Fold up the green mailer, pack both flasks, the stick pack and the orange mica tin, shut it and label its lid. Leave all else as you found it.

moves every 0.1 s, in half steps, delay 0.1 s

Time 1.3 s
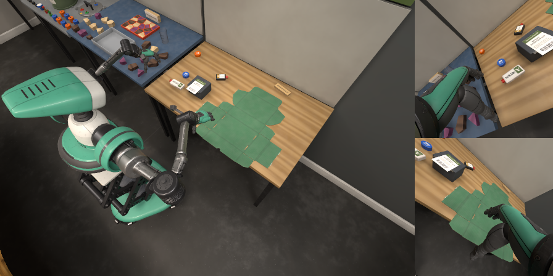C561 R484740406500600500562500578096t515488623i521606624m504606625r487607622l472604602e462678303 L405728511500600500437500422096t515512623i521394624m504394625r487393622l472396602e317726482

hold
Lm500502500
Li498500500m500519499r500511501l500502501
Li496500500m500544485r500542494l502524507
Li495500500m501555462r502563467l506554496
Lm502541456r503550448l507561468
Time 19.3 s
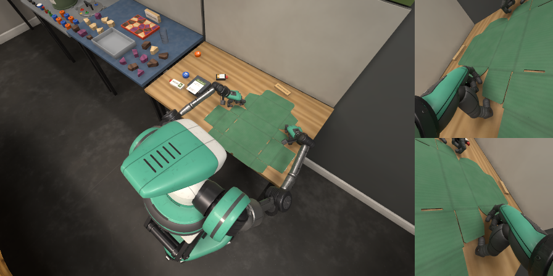C561 R609782407499599511490489599026t516518607i516575608m506544575r490541566l478539560e572739307 L538778468511599501401511490026t516482606i516425607m506456574r490460566l479461559e445738414

hold
hold
R494494500500502500500t504501499 L513498487
R492488496 L521492480501500497500
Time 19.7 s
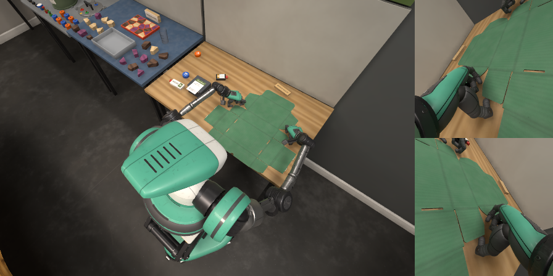C561 R609782407499599511490489599026t516519606i516575608m506544575r490541566l478539560e572740307 L538778468511599501401511490026t516482606i516425607m506456574r490460566l479461559e445738414

R491482497503502501500 L521484480
R489478504 L516476484
R484474509 L515470487t506496498
R483470512t506502499 L516470486t507496498
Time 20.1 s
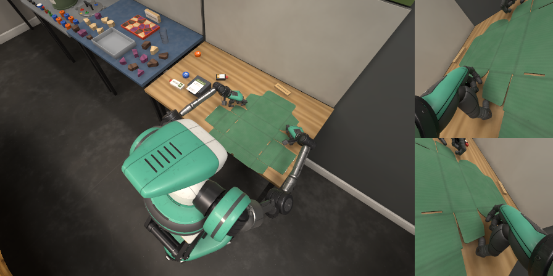C561 R609778405499599512491488599027t514518607i516575608m506544575r490541566l478539560e573740305 L540775466511599502401511491027t513483608i516425607m506456574r490460566l479461559e445738414

R480470515t507503499 L522468482t508495497
R477474518t508503499 L525470479
R473476521 L530474475t509495497
R470482525t509503499 L535480472t508495498
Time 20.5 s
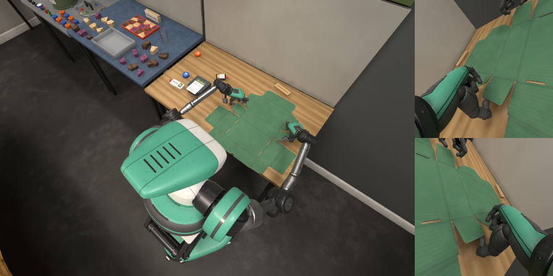C561 R607771407500599512491488599026t514518606i516575608m506544575r490541566l478539560e573738306 L541767464512599502401512491026t514482606i516425607m506456574r490460566l479461559e446736415

R465492528t509502499 L542490467t508496498
R462504531 L546504466t508498499
R459514537t508499501 L549516463
R456524540t507496502 L551528462t505502502
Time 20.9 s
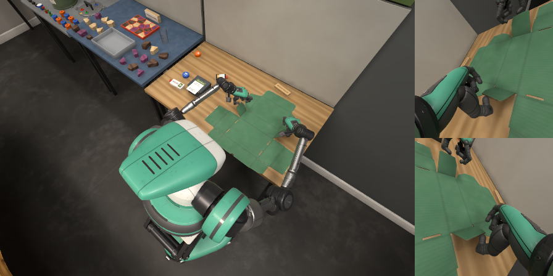C561 R601765412500599513491487599021t517524604i516575608m506544575r490541566l478539560e572737310 L548760459513599502401513491020t520476603i516425607m506456574r490460566l479461559e450734414

R454532540t506494503 L551538464t502504503
R454540540t503491504 L548542465t498508505
R458524539t500494502 L546516466t496505502
R459520530t497497501 L537518465t496504502
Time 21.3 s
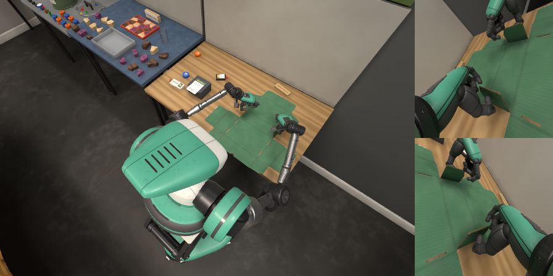C561 R592770420499599511491489599027t522518607i516575608m506544575r490541566l478539560e569739314 L558766452511599501401511491024t522480606i516425607m506456574r490460566l479461559e456736412

R467528521t499498501 L528528470
R477536520t497499500 L523534480t498501500
R482536516t497500500 L517534488t498501500
R489530510t497501500 L513530489t498500500
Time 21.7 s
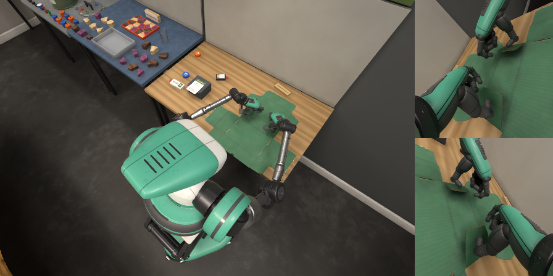C561 R586775424499599512491488599029t520516607i516575608m506544575r490541566l478539560e566740317 L563771446512599501401512491027t518483607i516425607m506456574r490460566l479461559e459738409

R493522504 L508522493t498500500
R497518503t498502500 L503518495t499499500
R499512503t499502499 L501514497t499499500
Lt500499500
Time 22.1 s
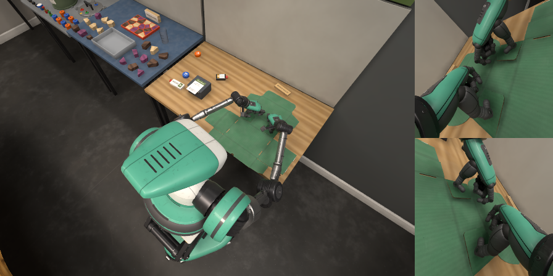C561 R584780426499599512491488599027t516517607i516575608m506544575r490541566l478539560e564741318 L565775445512599502401512491027t515482607i516425607m506456574r490460566l479461559e460739408

hold
Rt500501500
R504502501 L499506504t502499500
R521470487 L483476518
R542434469500502500500 L462440538499502498500
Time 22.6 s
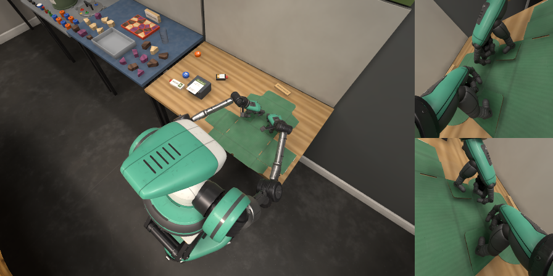C561 R584780426499599512491488599026t516519606i516575608m506544575r490541566l478539560e565741317 L564775445511599502401511491025t516481606i516425607m506456574r490460566l479461559e459738408

R562424450t501500500 L438426554499502498500
R569442435 L423440559
R569468422 L411466557
R554486415 L406486541e426500518
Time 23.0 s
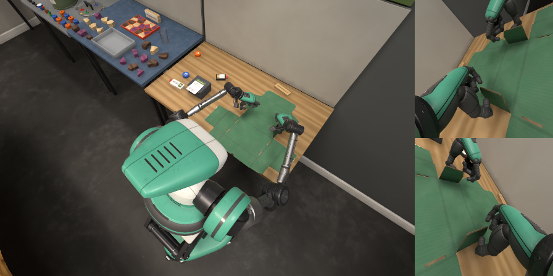C561 R597766415500599512492488599026t516519606i516575608m506544575r490541566l478539560e572738309 L551762456512599501401512492025t517481606i516425607m506456574r490460566l479461559e449736414

R509504406 L406502497
R466510402 L410508450
R442516399 L410512424
R438516400e494522386 L411512420
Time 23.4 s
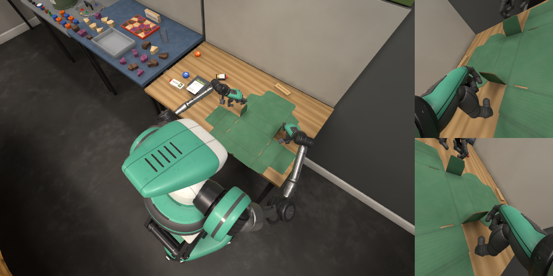C561 R597767396500599512492488599026t517519606i516575608m506544575r490541566l478539560e573745288 L532763453512599502401512492025t517481606i516425607m506456574r490460566l479461559e428740413

R436518401 L413514421
R436520401 L414516423
R438520400499498503500 L412516424
R441522404 L414518423
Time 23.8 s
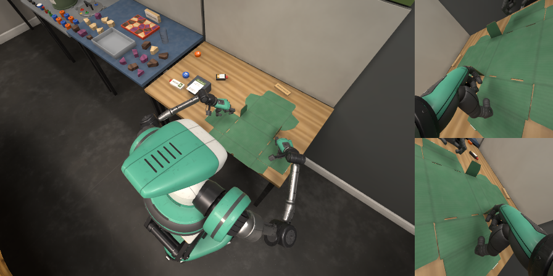C561 R585770375500599512492488599026t517519606i516575608m506544575r490541566l478539560e570746264 L514766437512599502401512492025t517481606i516425607m506456574r490460566l479461559e404740407

R448538418 L427534431
R459552438 L446550446
R476540466 L472540471
R492516490 L491516490
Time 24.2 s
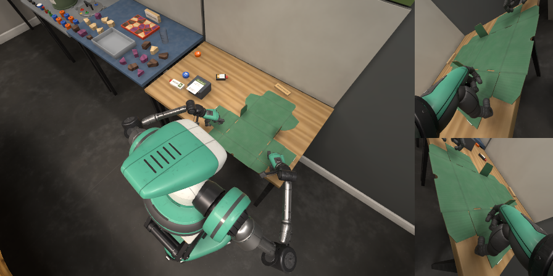C561 R575778359499599512492488599026t517519606i516575608m506544575r490541566l478539560e565742248 L500774425512599501401512491025t517481606i516425607m506456574r490460566l479461559e389734401

hold
hold
hold
R499500498
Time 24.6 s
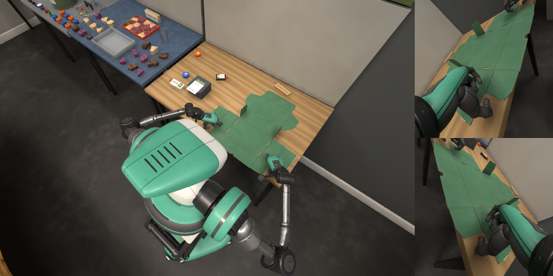C561 R575779359499599512492488599026t517519606i516575608m506544575r490541566l478539560e565742248 L500775424512599501401512491025t517481606i516425607m506456574r490460566l479461559e389734401

R500504500 L500504500
R501512504 L502512499
R500518506 L504520499
R500520506 L504520499
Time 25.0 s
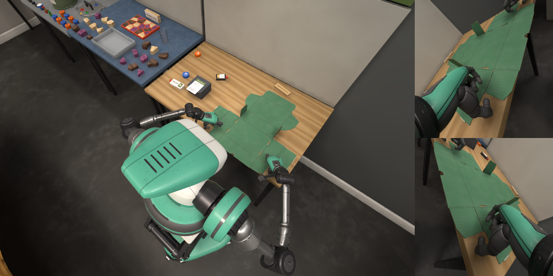C561 R575780359499599512492488599026t517519606i516575608m506544575r490541566l478539560e565743248 L500776424512599501401512491025t517481606i516425607m506456574r490460566l479461559e389735400

R498514507 L505514496
R494512506 L506508494
R490512509t500499501 L510504492t500501500
R487510513 L514504491
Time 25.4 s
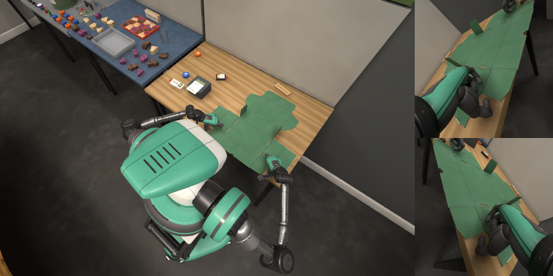C561 R574781360500599512492488599025t515519606i516575608m506544575r490541566l478539560e564744250 L501778423512599501401512491025t516481606i516425607m506456574r490460566l479461559e391737400

R487508513 L514502491
R490506508 L508498493
R493504504t504500501 L507498496
Rt505501500 L505498496
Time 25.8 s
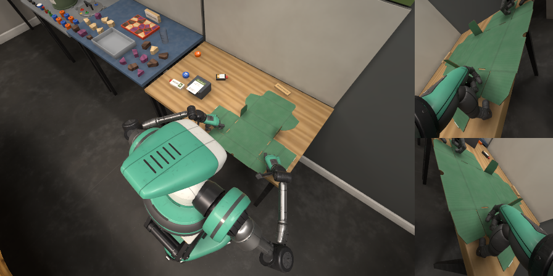C561 R573781362500599511492489599027t513517607i516575608m506544575r490541566l478539560e564745251 L503778422511599501401511492027t513483607i516425607m506456574r490460566l479461559e392738400

Rt506501500 L503498497t504498500
Lt505497499
Rt507502500
R493502504 L503496497t506497499
R493498504t508502500 L505490496
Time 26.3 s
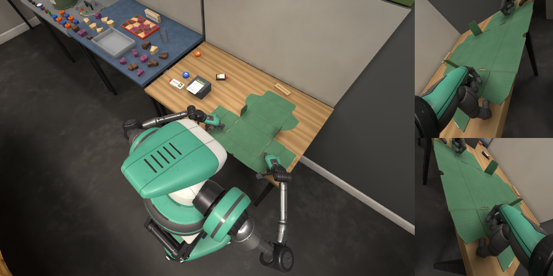C561 R573781362500599511491489599028t513517607i516575608m506544575r490541566l478539560e564745251 L503778422511599501401512492027t514483607i516425607m506456574r490460566l479461559e392738400

R491490503t508503499 L505484496t506496498
R491482503 L506478494
R487474506t508504498 L508474491
R486472509t508505498 L511472488t507496498
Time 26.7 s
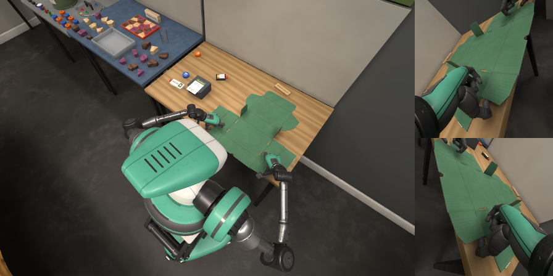C561 R573779362500599511491489599028t515516608i516575608m506544575r490541566l478539560e565745251 L503775423511599502401511492027t514483607i516425607m506456574r490460566l479461559e392737401

R482470510t508505497 L516470484
R477470514t508506497 L519470481
R473472519 L523472480t508496498
R470478523t508505498 L526478477t508496498
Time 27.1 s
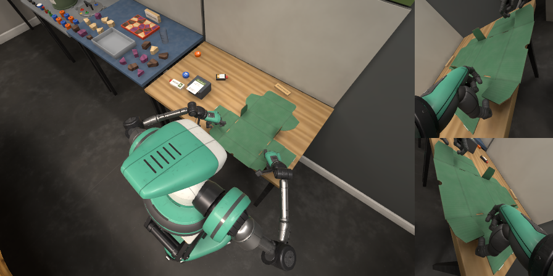C561 R571772363500599512491488599027t515518606i516575608m506544575r490541566l478539560e567744253 L505768421511599502401511492026t514482606i516425607m506456574r490460566l479461559e393737402

R465486528t508504498 L532486475
R460498532t508503499 L537496471t507498499
R456510538t508501500 L542508467t506501500
R453522543 L546518466t505503502
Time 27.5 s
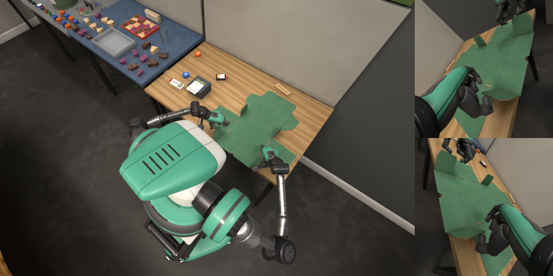C561 R564765368500599513491487599019t518525602i516575608m506544575r490541566l478539560e568746260 L511761415512599502401512492019t520475603i516425607m506456574r490460566l479461559e401740405

R451532543t506496503 L548526465t503505503
R453538543t503491505 L549532463t501508504
R459518541502502499500t501493503 L549524465t499508503
R458516533t499495502 L540518462t498504502
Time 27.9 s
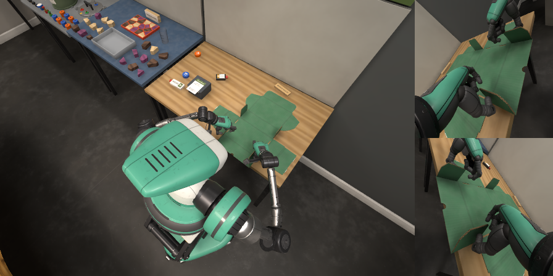C561 R555770377499599511492489599025t524519606i516575608m506544575r490541566l478539560e566752269 L521766408511599500401511492026t522482606i516425607m506456574r490460566l479461559e411747404

R464526525t498496502 L531526467t497502501
R471534522t497498501 L525534475t496501501
R481534519t496499500 L520534485t496500500
R485530513t495501500 L515530489t496499500
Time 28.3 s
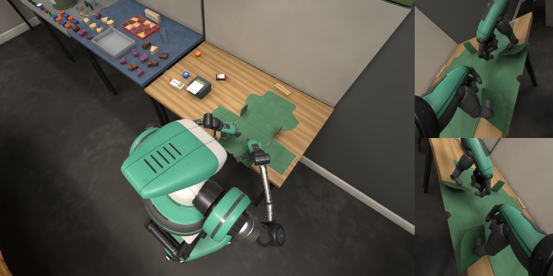C561 R549775381499599511492489599029t521516608i516575608m506544575r490541566l478539560e563755273 L526771402511599501401511492028t518484607i516425607m506456574r490460566l479461559e415751402

R492526507t495502500 L510526492t497499500
R495522504t496502500 L504522494t498499500
R499516503t497502499 L501516497t499499500
hold
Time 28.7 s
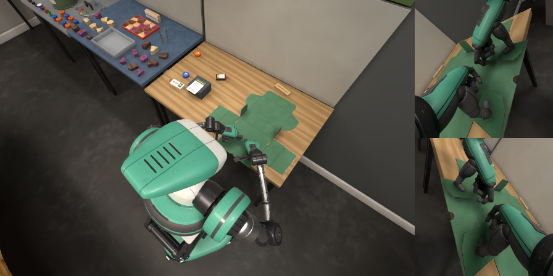C561 R547779383499599512492488599027t515518606i516575608m506544575r490541566l478539560e561757273 L528776401512599501401512492026t514482607i516425607m506456574r490460566l479461559e416753400

Rt499501500 Lt501499500
Rt500501500
Lt502500500
R511494496 L493486511
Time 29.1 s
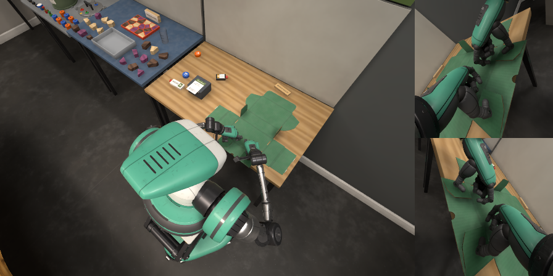C561 R547779383500599511492489599026t515519606i516575608m506544575r490541566l478539560e561757274 L527776401511599501401511492026t514481606i516425607m506456574r490460566l479461559e416753400

R525458481501502502500t501500501 L475452527t503500500
R547430464 L454428545499502498500
R560432445e529464453 L436432555
R572454436t501499500 L426454562t499500500
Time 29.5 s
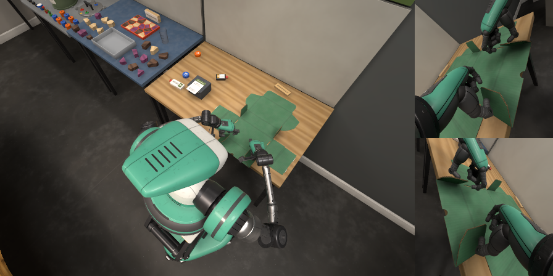C561 R556769376499599512493488599026t515519607i516575608m506544575r490541566l478539560e566752268 L519765409512599501401512493026t517481606i516425607m506456574r490460566l479461559e409746404

R581474433 L422476570501500502500t499500500
R593492449 L436494582
R601506475499500498500 L458510596
R608516494 L476518607
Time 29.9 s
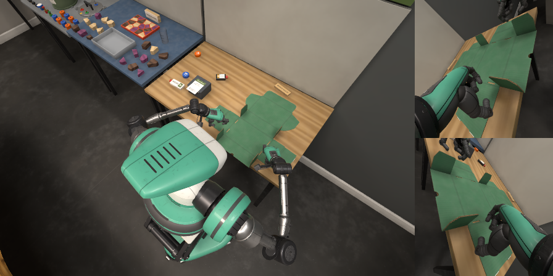C561 R574766366499599512493488599026t516518607i516575608m506544575r490541566l478539560e569744257 L506762425512599501401512493026t516481606i516425607m506456574r490460566l479461559e397736405

R613518503 L486522610
R613520503 L488522609
R611518504 L487522607
R598530504 L486532597
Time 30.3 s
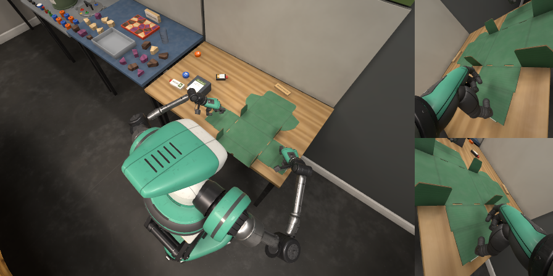C561 R597770366499599512493488599026t516518607i516575608m506544575r490541566l478539560e572742261 L503766448512599500401512493026t516481606i516425607m506456574r490460566l479461559e401736408

R580548505 L490550577
R552550504 L493550551
R525528500 L497528522
hold
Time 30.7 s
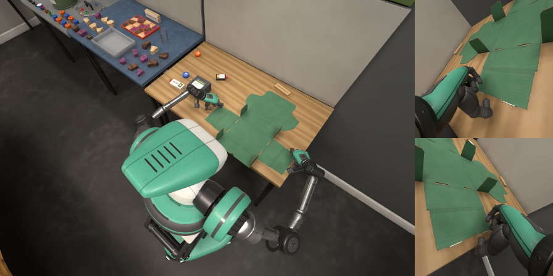C561 R609778367499599511493488599026t516518607i516575608m506544575r490541566l478539560e573743266 L502775460512599500401512493026t516481606i516425607m506456574r490460566l479461559e406739409

hold
hold
hold
hold
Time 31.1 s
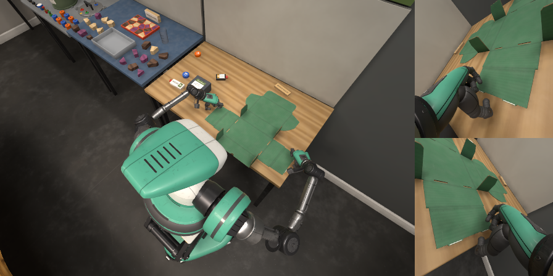C561 R609778366499599512493488599026t516518607i516575608m506544575r490541566l478539560e573743266 L502775460512599501401512493026t516481606i516425607m506456574r490460566l479461559e406739408

R497498497 L500500500
hold
hold
R500498500
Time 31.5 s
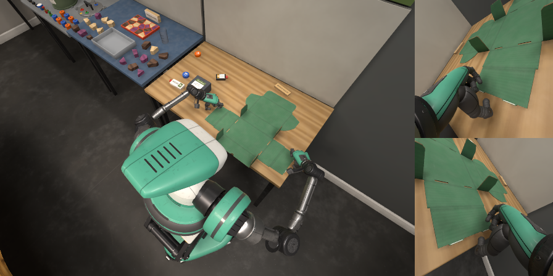C561 R609778366499599511493489599026t516518607i516575608m506544575r490541566l478539560e572743266 L502775460512599501401512492026t516481606i516425607m506456574r490460566l479461559e406739408

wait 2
R492504502 L500506500
R483512506 L500514500
R482518508 L502520499
R487520506 L503518497
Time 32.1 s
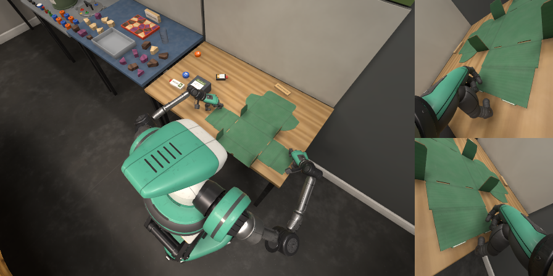C561 R606780367499599511493488599026t516518607i516575608m506544575r490541566l478539560e572744266 L502777460512599501401512493026t516481606i516425607m506456574r490460566l479461559e407740408

R492516507 L504512494
R492508507 L508508491
R487508511 L513508489
R484508516t501500500 L518508486
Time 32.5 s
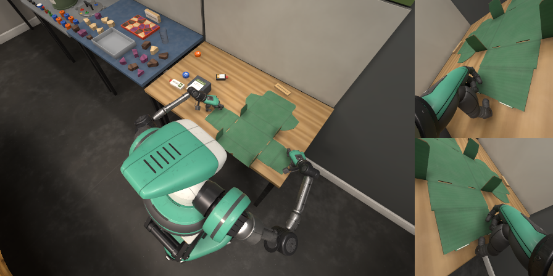C561 R605781368500599511493489599026t515519606i516575608m506544575r490541566l478539560e571745266 L503778459512599502401512492025t515481606i516425607m506456574r490460566l479461559e407740408

R485504513 L515504487
R490502509 L511502490t504500500
L509500495t505499500
R500502500t502500501 Lt505499500
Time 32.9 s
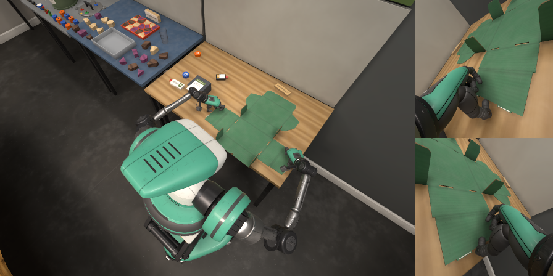C561 R603781370500599511493489599026t515519606i516575608m506544575r490541566l478539560e571745267 L505778458512599501401512493026t515482607i516425607m506456574r490460566l479461559e408741408

Lt504499500
Rt502500501
Lt503499500
R506502494t502500500 L494500502
R516498486 L485496511
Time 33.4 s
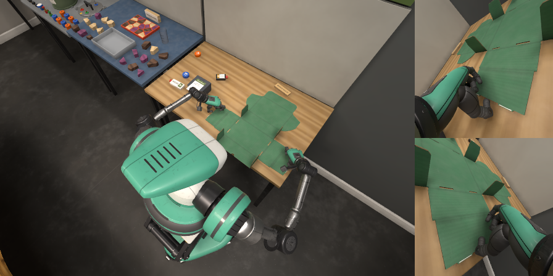C561 R603781370500599511493489599026t516519607i516575608m506544575r490541566l478539560e571745267 L505778457512599501401512493026t517482607i516425607m506456574r490460566l479461559e408741408

R518502484 L482500514
R511508490t500499500 L490506508t499500500
R503510497t499499500 L496510501t498500500
Lt497501500
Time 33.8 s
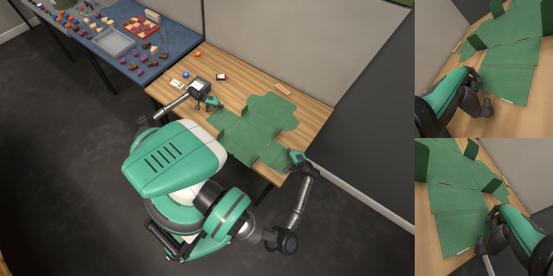C561 R606781368499599512493488599025t518520606i516575608m506544575r490541566l478539560e571745266 L502778459512599501401512493024t519480606i516425607m506456574r490460566l479461559e407740408

Rt498498501 L501508502t497502501
Rt498497501 Lt497502501
Lt497502501
L506508498
R503510501t498496501 L513508494t497503501
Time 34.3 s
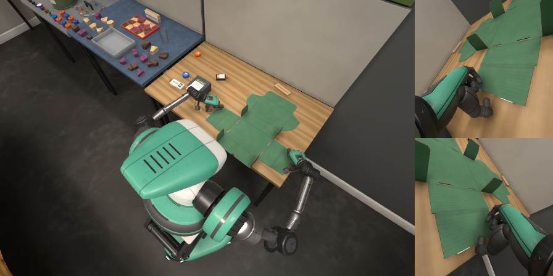C561 R605781368499599511493489599025t517520606i516575608m506544575r490541566l478539560e571745266 L502778459512599501401512492024t517480606i516425607m506456574r490460566l479461559e407740408

R496510508 L521508487
R488510514 L525508481
R486508515 L522506482
R489506510 L513502489t502500500
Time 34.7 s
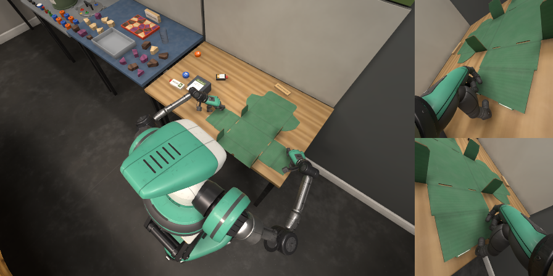C561 R604781369500599511493489599028t514517607i516575608m506544575r490541566l478539560e571745267 L506778457512599502401512492027t513483607i516425607m506456574r490460566l479461559e409741408

R494504506 Lt504499500
Rt502500500 L507502496t505498500
Rt503501500 Lt506498499
hold
